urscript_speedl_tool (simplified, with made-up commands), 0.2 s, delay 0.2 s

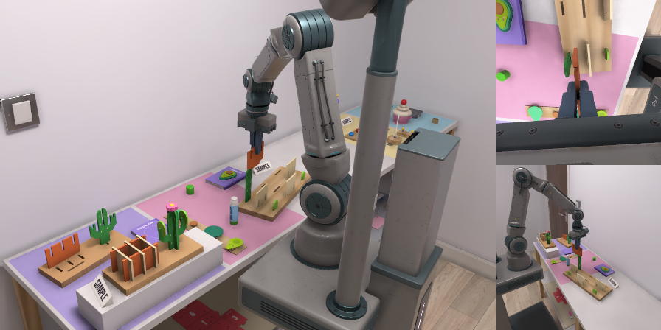R 40 621 1357, 0 100 1, 87 0 -50, 4. Base. Camera 831, 1 45 90, 100 -2 0

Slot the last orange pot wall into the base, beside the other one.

speedl(in_tool([-0.222, -0.067, -0.005, 0.01, 0.01, 0.04]), a=5)
rq_move(255)
set_base([0.000, 0.000, 0.00])
